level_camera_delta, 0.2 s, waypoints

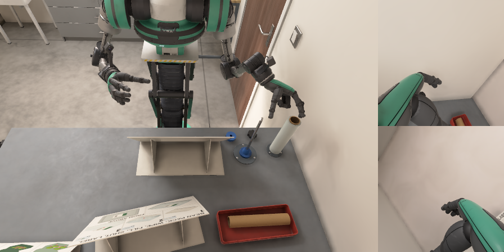R -145 498 530, 93 -11 -36, -37 -39 -84, 96, tips 15 -12 123, 21 106 124, 4 106 125, -13 107 122, -28 104 102. L 374 599 510, 7 58 -81, -100 1 -8, 96, tips 15 10 124, 23 -104 125, 6 -104 125, -10 -40 66, -21 -39 60. Base. Camera 987, 3 80 60, 100 -4 0

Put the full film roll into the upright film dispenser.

R500500500 L500500500500500500500t500500500i500500500r500500500l501500500 B504496554
